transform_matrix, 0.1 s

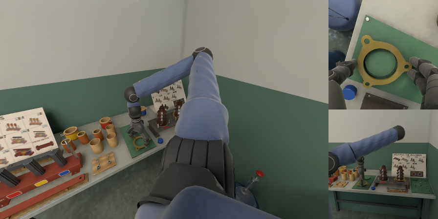R 458 -531 34, 0 1 -100, 96 -27 0, 118, tips 0 -70 177, 15 70 179, -15 70 178. Base. Head -68 32. Camera 88 -92 641, 32 -78 -53, -93 -38 0
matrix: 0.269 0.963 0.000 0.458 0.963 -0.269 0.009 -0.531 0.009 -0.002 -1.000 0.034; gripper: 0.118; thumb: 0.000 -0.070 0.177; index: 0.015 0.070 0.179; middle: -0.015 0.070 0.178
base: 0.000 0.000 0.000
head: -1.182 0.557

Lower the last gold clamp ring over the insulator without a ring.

matrix: 0.294 0.956 0.000 0.456 0.956 -0.294 0.010 -0.539 0.010 -0.003 -1.000 0.067; gripper: 0.103; thumb: 0.000 -0.058 0.178; index: 0.015 0.061 0.179; middle: -0.015 0.061 0.179
head: -1.180 0.558
